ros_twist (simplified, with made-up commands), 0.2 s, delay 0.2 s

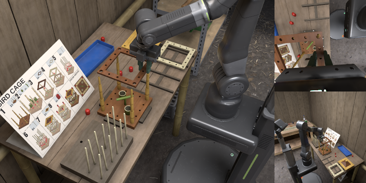R 380 125 230, 0 -1 -100, -100 1 0, 23. Base. Camera 10 929 1081, 30 -60 -75, -89 -45 0

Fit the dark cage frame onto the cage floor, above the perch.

twist: {linear: {x: 0.001, y: 0.005, z: 0.002}, angular: {x: 0.00, y: -0.02, z: 0.01}}
gripper: {position: 0.000}
cmd_vel: {linear: {x: 0.000, y: 0.000}, angular: {z: 0.00}}
